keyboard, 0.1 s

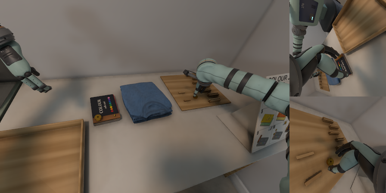R 336 406 503, 0 100 0, 72 0 69, 43, tips 13 11 105, 18 67 105, 3 67 106. L -286 271 315, 13 89 44, -68 -24 69, 56, tips 12 -5 104, 18 -74 105, 4 -74 105. Base. Head -24 26. Camera 451, 9 68 73, 99 -13 0

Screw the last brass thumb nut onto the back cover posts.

R> s1 x1
